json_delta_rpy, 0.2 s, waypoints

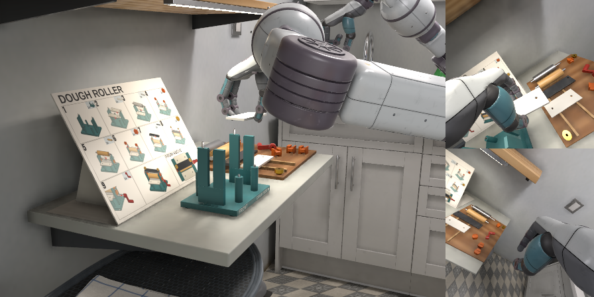R 600 -348 1192, 0 0 -100, 100 0 0, 9, tips 21 37 153, 23 79 155, 9 55 93. L 722 101 1053, 4 -5 -100, -100 7 -5, 46, tips 22 -24 153, 29 -91 154, 6 -91 154. Base. Camera 235 1229 1249, 43 -87 -23, -90 -44 0

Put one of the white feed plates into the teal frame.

{"right": {"position": {"x": 0.0, "y": -0.1, "z": -0.3}, "rotation": {"roll": -0.1, "pitch": 0.1, "yaw": 0.0}, "thumb": {"thumb_x": 0.0, "thumb_y": 0.2, "thumb_z": 0.1}, "index": {"index_x": -0.5, "index_y": 0.5, "index_z": -0.4}, "middle": {"middle_x": 0.0, "middle_y": 0.0, "middle_z": -0.8}}, "left": {"position": {"x": 36.6, "y": 110.4, "z": 8.6}, "rotation": {"roll": -0.7, "pitch": 0.2, "yaw": 1.1}, "grip": 0.27, "thumb": {"thumb_x": 1.9, "thumb_y": -22.9, "thumb_z": -4.5}, "index": {"index_x": -0.2, "index_y": 14.7, "index_z": -2.9}, "middle": {"middle_x": 0.3, "middle_y": 7.4, "middle_z": -1.9}}, "base": {"forward": 0.3, "left": 0.2, "turn_left": 0.0}}
